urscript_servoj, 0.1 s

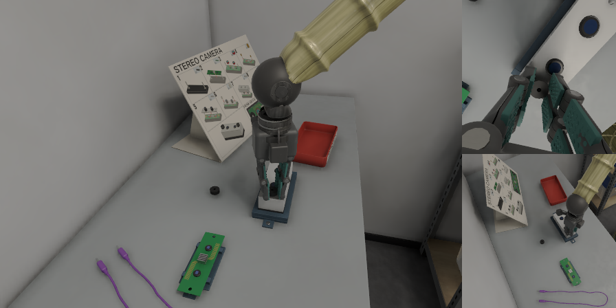R joints 139 4 22 95 -24 -49 90, 779 -61 81, 1 -1 -100, -86 -52 0, 20. Torso joints 486. Camera 610 433 498, 40 -74 -54, -89 -45 -5
servoj([2.4194, 0.0695, 0.3927, 1.6604, -0.4243, -0.8528, 1.5759])
rq_move(209)
set_torso([0.486])

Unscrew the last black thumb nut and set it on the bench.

servoj([2.3807, 0.1515, 0.4815, 1.6601, -0.5572, -0.8961, 1.2168])
rq_move(228)
